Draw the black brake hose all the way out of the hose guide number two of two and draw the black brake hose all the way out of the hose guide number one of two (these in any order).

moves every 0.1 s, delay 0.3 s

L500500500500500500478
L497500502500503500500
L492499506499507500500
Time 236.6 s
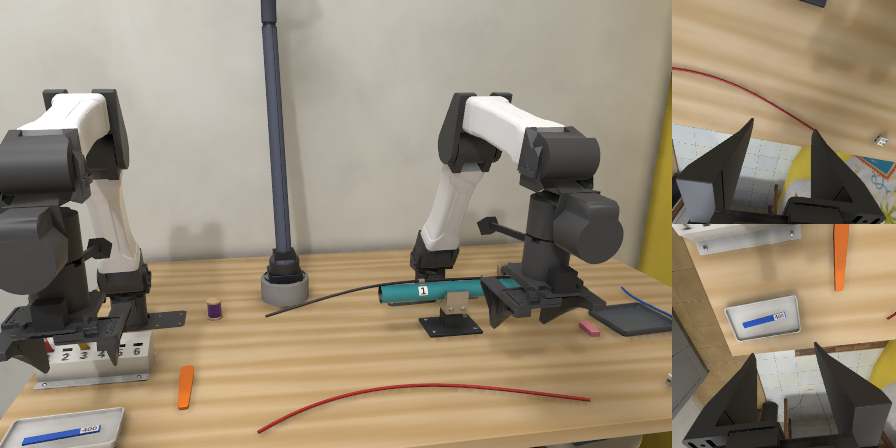C516 R420584389500600503598499518075 L565586416499600500598501519075

L487499512499512501500
L481496516498516501500
L478494517496519501500
L477494517495520502500
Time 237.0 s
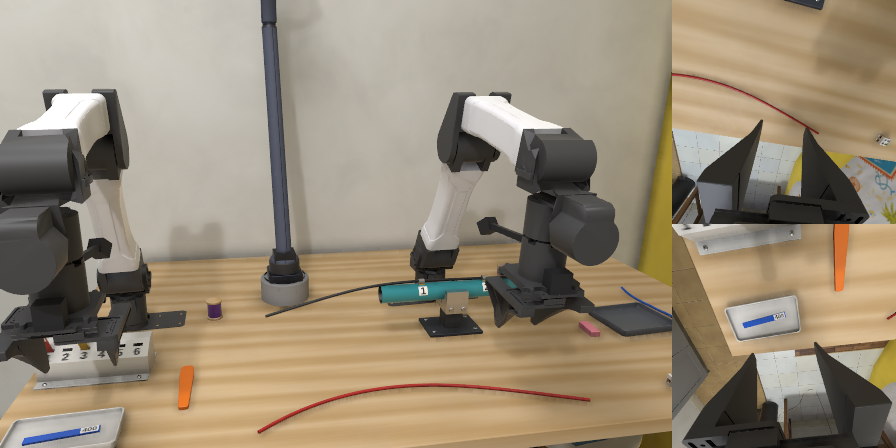C516 R420584389500600503598499519075 L563586418498600501599501514053

L476496518495521502500
L474497518496521502500
L474496517496521502500
L476496517496521502500
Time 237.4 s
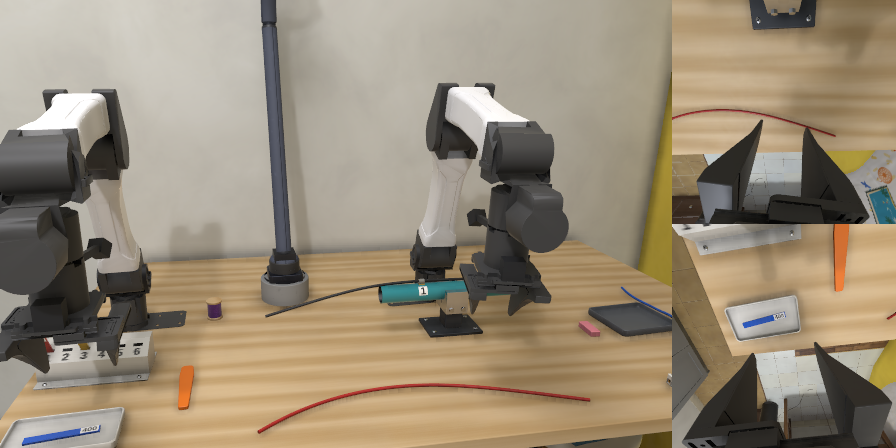C516 R420584389500600503598499518075 L555585425497600499599503489053

L476496518496522502500
L476496518496521503500
L475496518496521503500
L474497518497521502500
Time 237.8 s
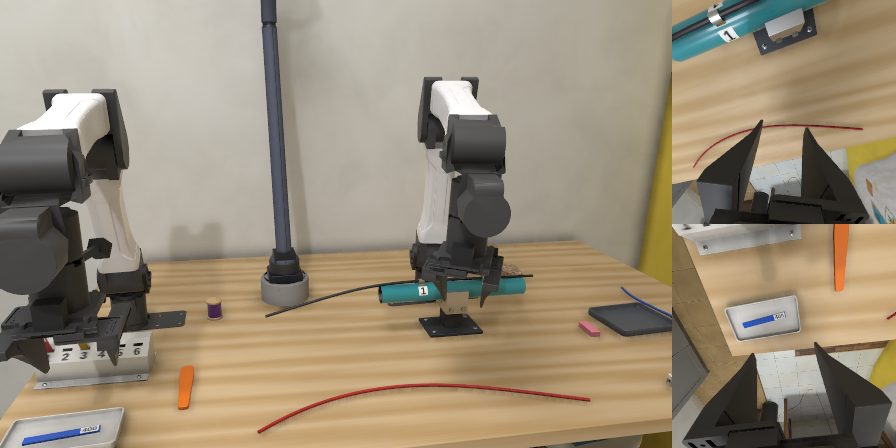C516 R420584389500600503598499518075 L546584432495600497593504462053

L474497518497521502500
L475497519497521503500
L476497519496522503500
L475497518496522503500
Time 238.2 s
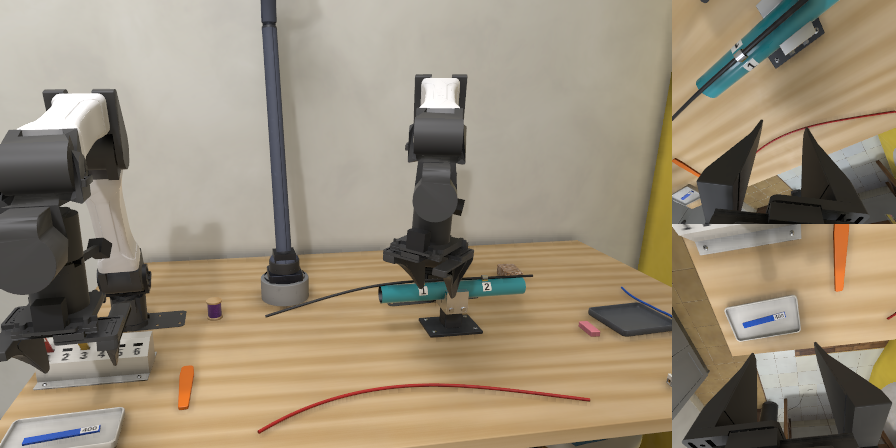C516 R420584389500600503598499518075 L537582440492600496578504438053

L475497518497522503500
L475497518497521503500
L475497519497521503500
L476497519497521502500
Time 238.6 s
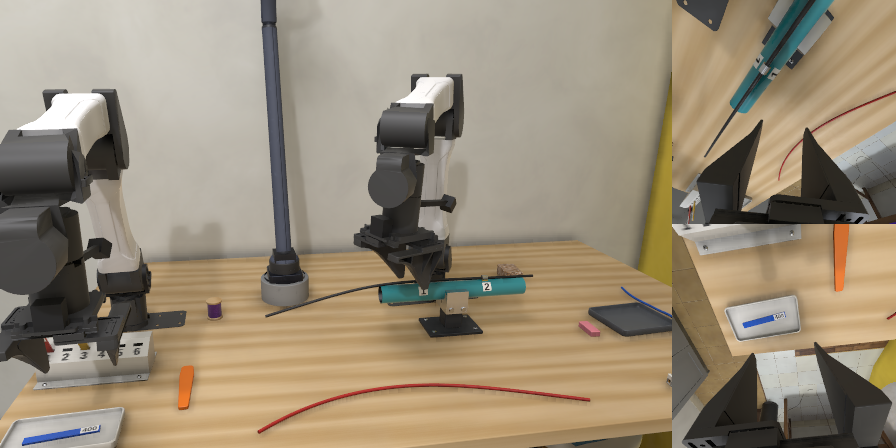C516 R420584389500600503598499518075 L527581447489599496558503418053

L478497518497520502500
L481498517498518502500
L484499514498515502500
L488499511499511502500
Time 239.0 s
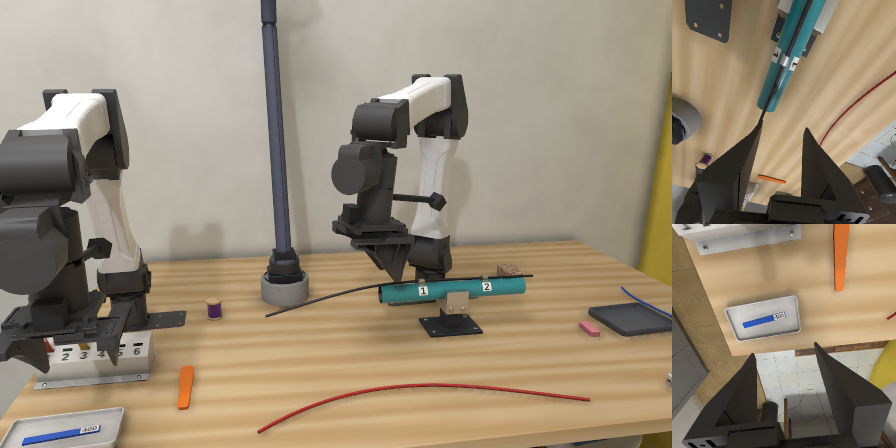C516 R420584389500600503598499518075 L518580454486599496534501406053

L492500508499507502500
hold
L498500503500503501500
L498500501
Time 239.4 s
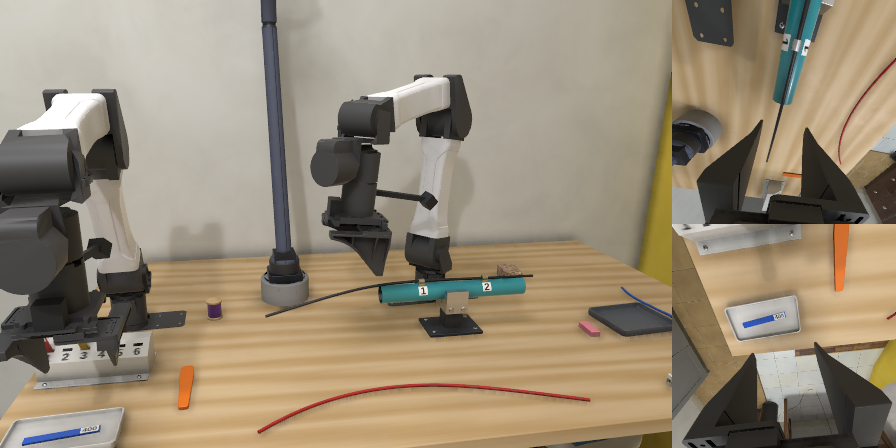C516 R420584389500600503598499518075 L513579459484599497518500402053

hold
L497503501
L496508501500501502500
L495514502500501503500
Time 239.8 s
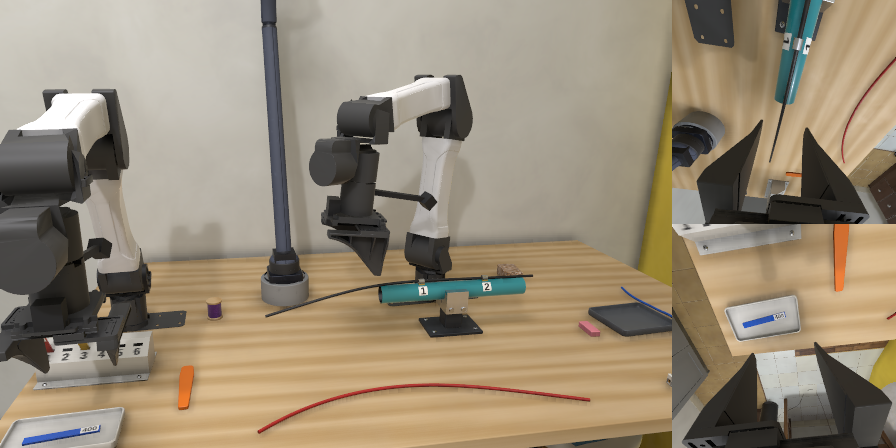C516 R420584389500600503598499518075 L513579459484599497516500401053

L493519502499501504500
L491520502499500505500
L490519502499500505500
L492516502
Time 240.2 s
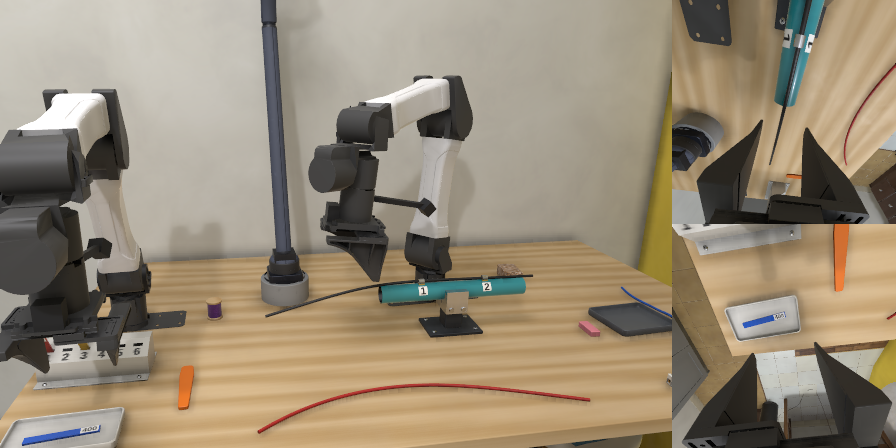C516 R420584389500600503598499518075 L512583460483598497515500401053

L493512502500500503500
L495507502500500503500
hold
hold
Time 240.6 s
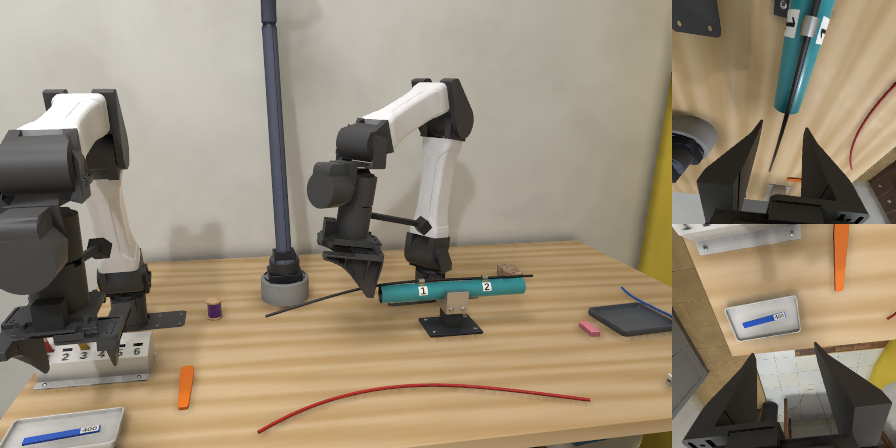C516 R420584389500600503598499518075 L509590460479598496515499401053

hold
L497501502500500502460
L497501502500500502460
L497501502500500502460
L497501502500500502474
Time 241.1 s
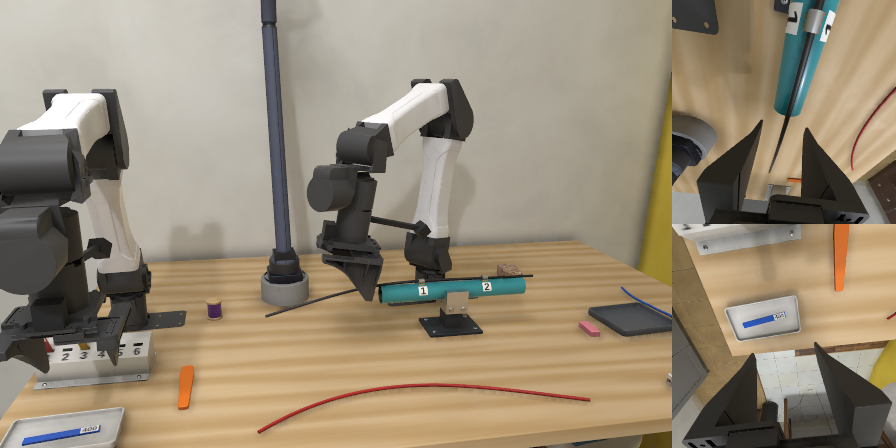C516 R420584389500600503598499518075 L509591460478598496516499401053

hold
hold
hold
hold
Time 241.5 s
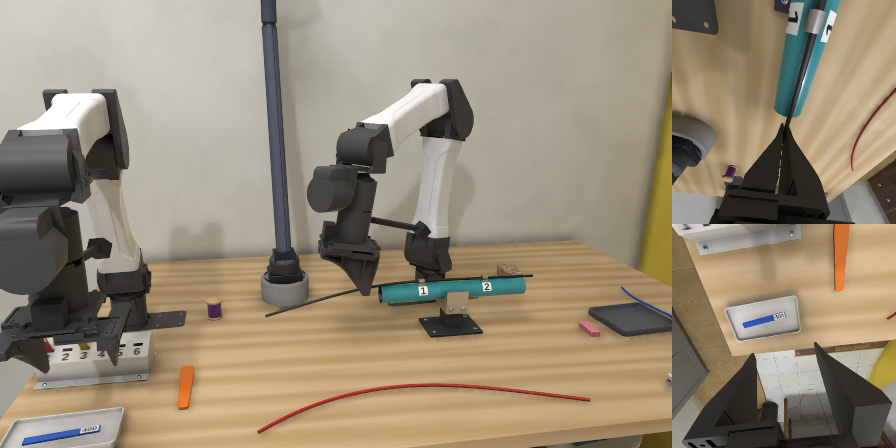C516 R420584389500600503598499518075 L509591460478597496516499401003

L490500501
L482501500500501502500
L472500498500501503500
L464499495500501504500
L456498493499501505500
L452497492499501505500
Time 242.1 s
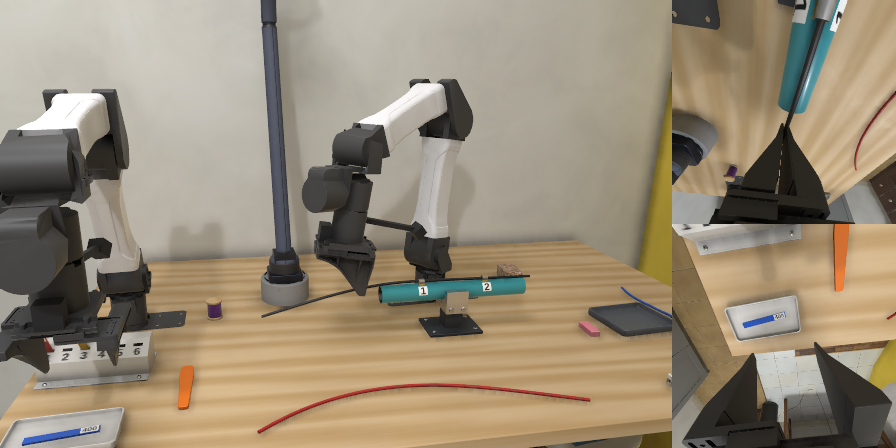C516 R420584389500600503598499519075 L506591460478598497515500401003

L450497492499501505500
L450497492499502504500
L450498494499502504500
L451499495499501504500
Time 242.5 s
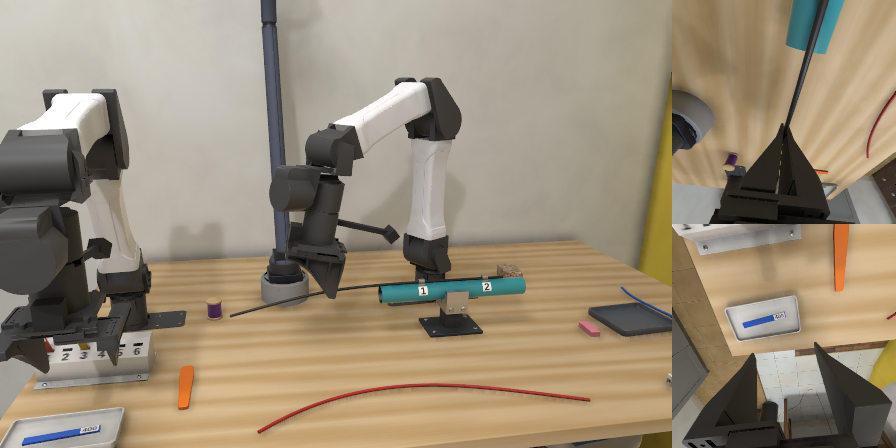C516 R420584389500600503598499518075 L492591458475597496514500401003

L451499495499501504500
L450499494499501504500
L451499493499501504500
L453500493500501503500
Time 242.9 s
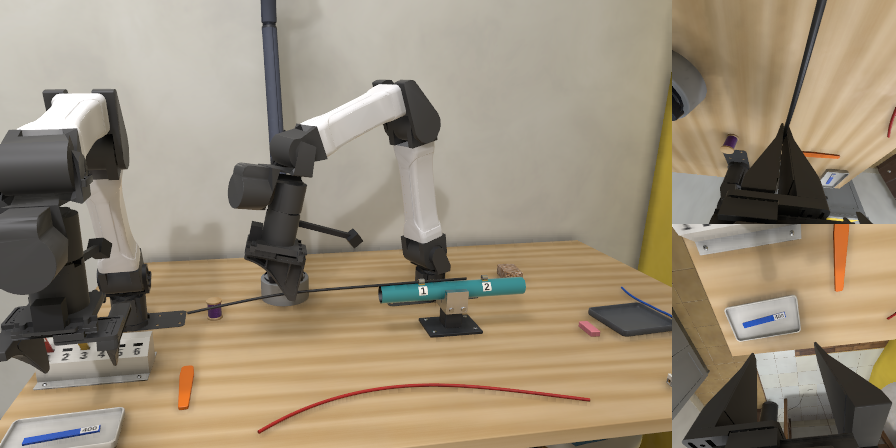C516 R420584389500600503598499518075 L474591456471596496512500401003

L455501493500501502500
L456502494500502502500
L458508497500503502500
L464515499500504502500
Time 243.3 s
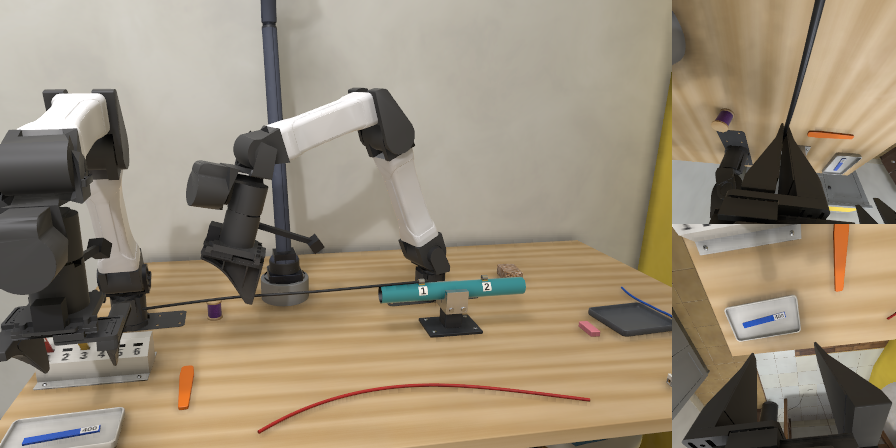C516 R420584389500600503598499518075 L456590453466594496510499401003

L476529502501504501500
L487538502501504501500
L493540502
L497537504501502500500
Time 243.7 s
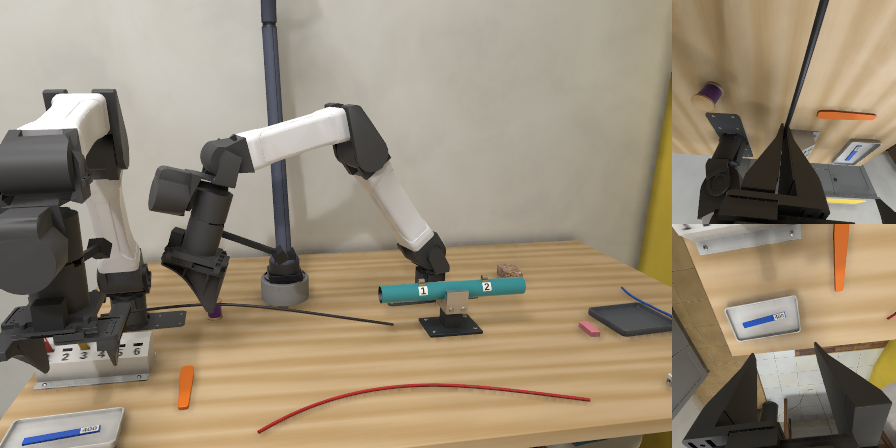C516 R420584389500600503598499518075 L441593451462592496506498400003

L498530504
L499525504
hold
L499512504
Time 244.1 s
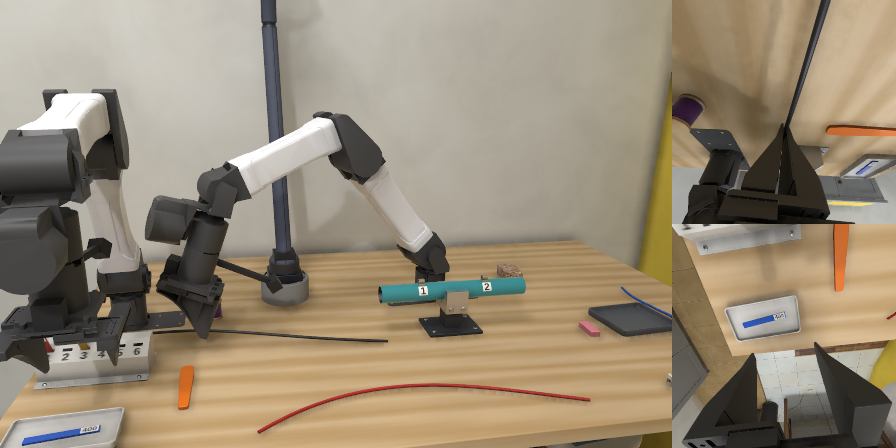C516 R420584389500600503598499519075 L438605450460591496505498400003

hold
hold
L499510504501501500534
hold
L500511507503502499500
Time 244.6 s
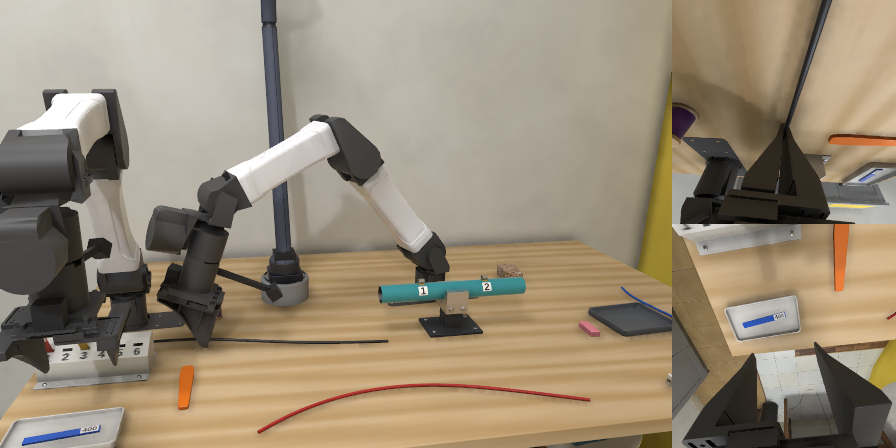C516 R420584389500600503598499518075 L438608450460592496505498400003

hold
L503508515
L505501516
L509492515
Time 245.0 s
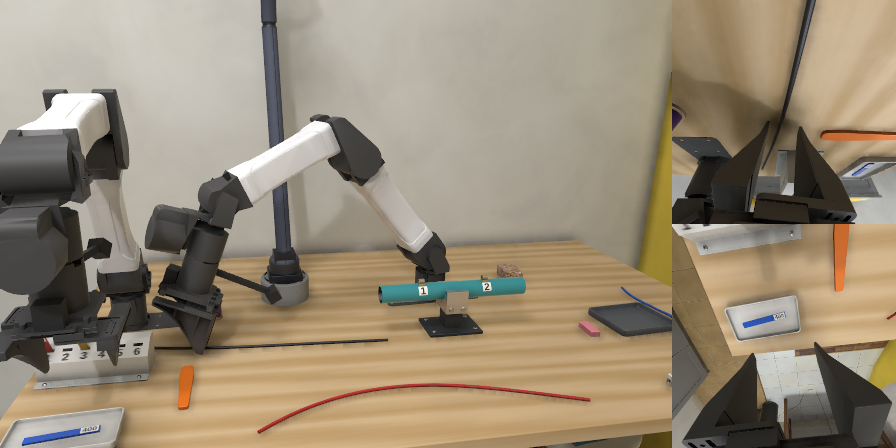C516 R420584389500600503598499518075 L438607448459591493506494400037

L514480515
L516467512
L516456510
L514454508
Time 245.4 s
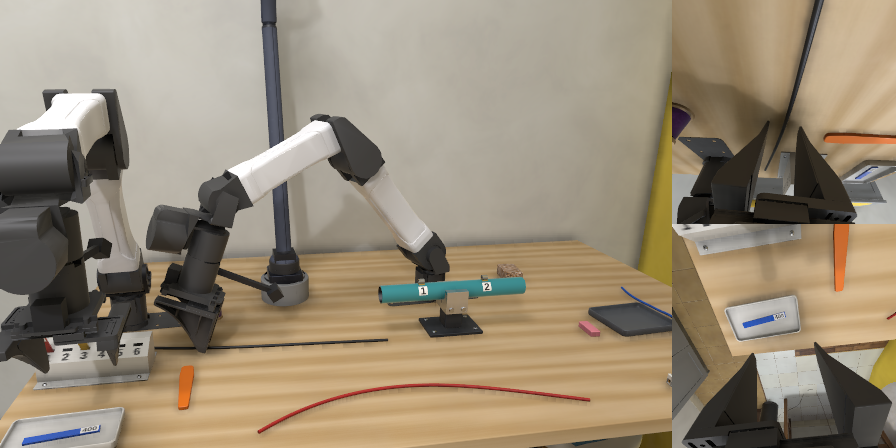C516 R420584389500600503598499518075 L439606449460592496505497400037

L512458505
L507466502
L505473501
L503479500
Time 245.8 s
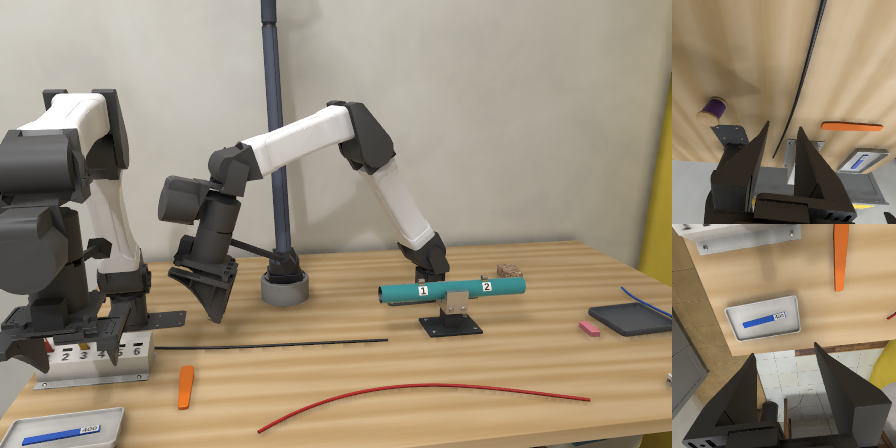C516 R420584389500600503598499518075 L446594452462592498504499400037

hold
hold
hold
hold
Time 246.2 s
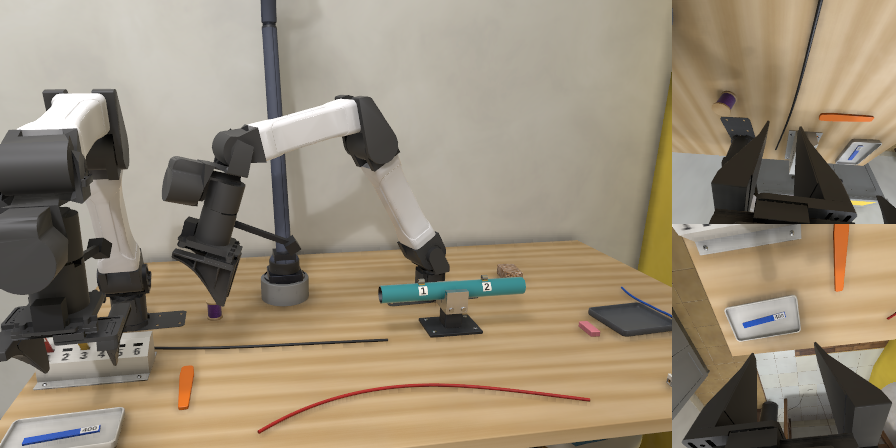C516 R420584389500600503598499518075 L447588453462593498504499400037

hold
hold
hold
hold
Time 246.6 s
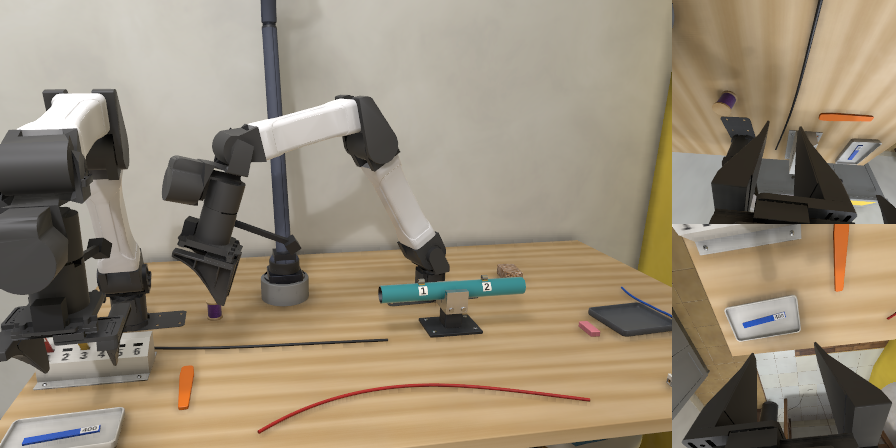C516 R420584389500600503598499518075 L447588453462593498504499400037

hold
hold
hold
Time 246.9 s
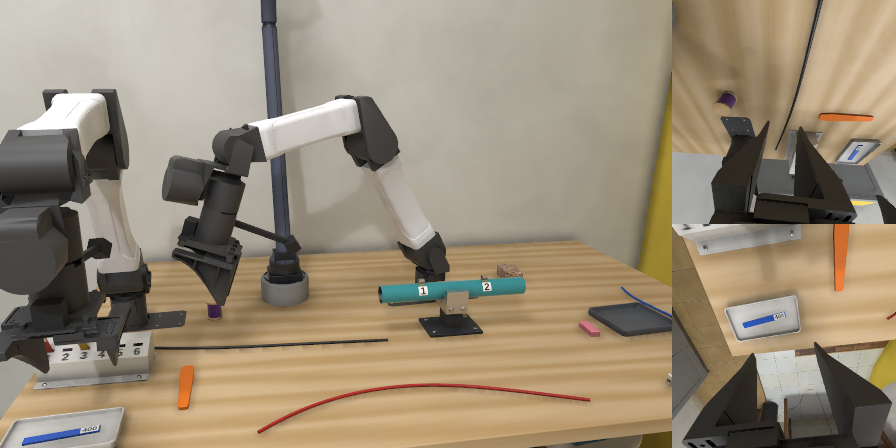C516 R420584389500600503598499518075 L447588453462593498504499400037

hold
hold
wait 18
L501489499
done
